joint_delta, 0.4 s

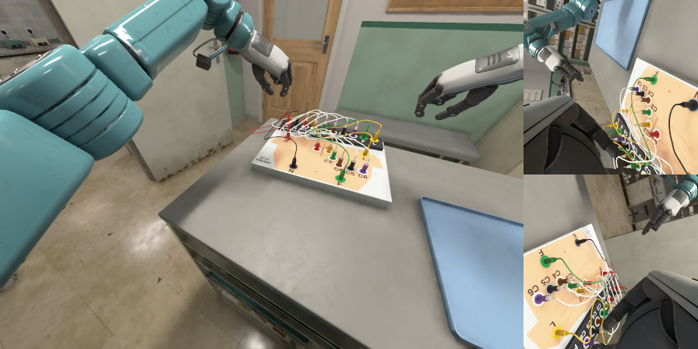R joints 90 62 -35 94 90 -88 -48, 572 -372 226, 44 -20 -87, 40 92 -1, 10, tips 15 29 124, 16 65 125, 6 43 74. L joints 118 -2 -72 27 115 -76 -93, 681 -38 238, 51 -23 -83, 40 92 -1, 7, tips 15 -31 124, 15 -62 126, 7 -43 74. Torso joints 192. Base. Head 0 43. Camera 202 0 390, 73 0 -68, 0 -100 0

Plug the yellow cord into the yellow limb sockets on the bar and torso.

R465587544595540522509499t500500500i499499500m500500500 L501496500493500498497501t500500500i500500500m500500500 B500500500 E501500
